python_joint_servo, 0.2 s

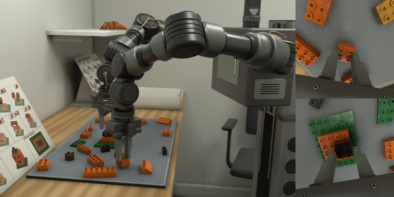R joints 104 -7 -125 66 -60 27 -81, 596 -16 854, 0 0 -100, 92 -39 0, 35. L joints 103 25 -124 93 -62 11 -81, 559 238 828, 0 0 -100, -85 -53 0, 25. Torso joints 665. Base. Camera 668 1331 1242, -16 -97 -20, -99 16 2
right.servo_j([1.811, -0.130, -2.190, 1.157, -1.048, 0.465, -1.407])
right.gripper.move(0.035)
left.servo_j([1.806, 0.443, -2.158, 1.623, -1.077, 0.184, -1.416])
left.gripper.move(0.025)
torso.move(0.665)
base.move(0.000, 0.000, 0.000)

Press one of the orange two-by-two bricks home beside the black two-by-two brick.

right.servo_j([1.849, -0.005, -2.166, 1.376, -1.031, 0.381, -1.428])
right.gripper.move(0.060)
left.servo_j([1.817, 0.365, -2.100, 1.607, -1.125, 0.211, -1.251])
left.gripper.move(0.000)
